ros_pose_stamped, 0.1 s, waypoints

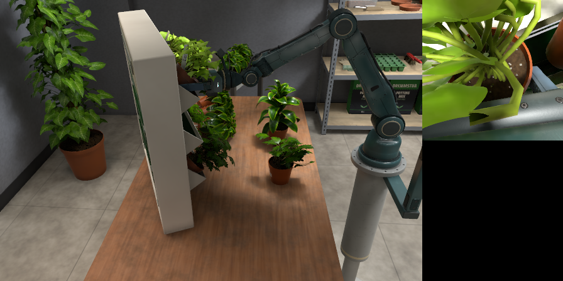R 663 65 464, 96 29 3, 29 -95 -14, 89. Camera 428 1042 878, 13 -84 -53, -99 -12 -5
pose: {position: {x: 0.6631, y: 0.0652, z: 0.4637}, orientation: {x: -0.693, y: -0.053, z: -0.702, w: 0.154}}
gripper: {position: 0.0895}

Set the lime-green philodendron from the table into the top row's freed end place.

pose: {position: {x: 0.6703, y: 0.0611, z: 0.4610}, orientation: {x: -0.693, y: -0.053, z: -0.702, w: 0.152}}
gripper: {position: 0.0814}
